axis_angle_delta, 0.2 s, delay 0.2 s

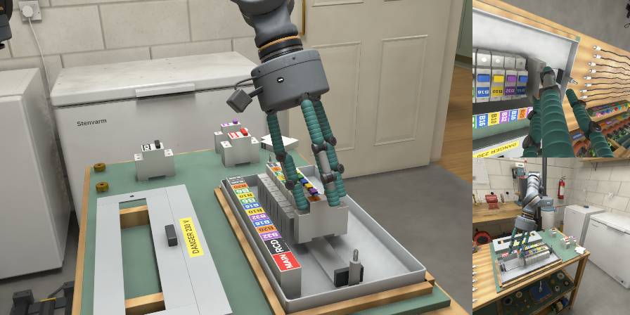R 689 -406 118, 14 -42 -89, 81 -46 35, 53. Base. Camera 438 -927 428, 22 89 -40, 97 -25 -5

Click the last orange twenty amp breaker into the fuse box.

position: -0.2 0.6 -0.8; rotation: 0.09 0.05 -0.99 0.5; gripper: 4.3
base: 0.0 0.0 0.0
